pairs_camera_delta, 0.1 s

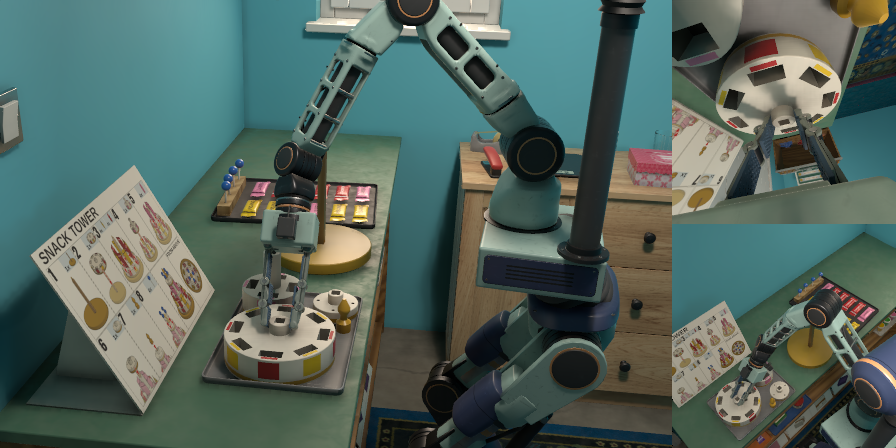R -96 159 1366, -10 96 -26, 99 7 -11, 36. Base. Camera 1518, 2 -92 -39

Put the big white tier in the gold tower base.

position x=+1 y=-28 z=-12 rotation rx=+0.1 ry=+0.0 rz=+0.1 grip=-9
